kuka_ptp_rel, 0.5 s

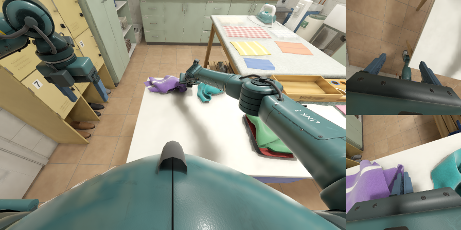R joints 75 3 -99 33 -117 38 -129, 736 -86 846, 63 6 -77, -4 -99 -10, 4. L joints 86 61 -71 116 -85 105 -123, 399 266 1052, 0 0 -100, 3 -100 0, 90. Torso joints 411. Base. Head 0 52. Camera 105 0 1332, 62 0 -78, 0 -100 0

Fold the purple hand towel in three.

R: PTP_REL {A1 10.08, A2 8.16, A3 -3.42, A4 23.91, A5 -6.95, A6 13.37, A7 13.11}
R: GRIP(0.0)
L: PTP_REL {A1 -0.01, A2 -0.07, A3 -0.03, A4 -0.05, A5 -0.03, A6 0.00, A7 0.01}
